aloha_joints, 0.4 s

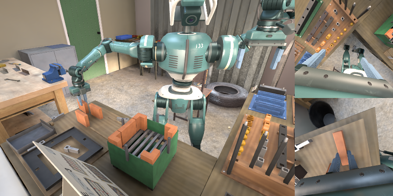R joints 84 120 -104 102 -91 71 -73, 175 -615 79, -1 0 -100, -82 58 0, 22. L joints -13 134 40 114 -43 89 -136, 339 241 395, 0 0 -100, 0 -100 0, 110. Torso joints 423. Base. Camera 972 -78 574, -87 -14 -48, -14 99 -2
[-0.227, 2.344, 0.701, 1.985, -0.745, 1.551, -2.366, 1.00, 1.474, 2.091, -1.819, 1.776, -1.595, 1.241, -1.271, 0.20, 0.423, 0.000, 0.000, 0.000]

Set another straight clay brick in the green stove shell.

[-0.226, 2.342, 0.700, 1.986, -0.746, 1.552, -2.366, 1.00, 1.459, 2.112, -1.732, 1.795, -1.576, 1.312, -1.275, 0.00, 0.423, 0.000, 0.000, 0.000]
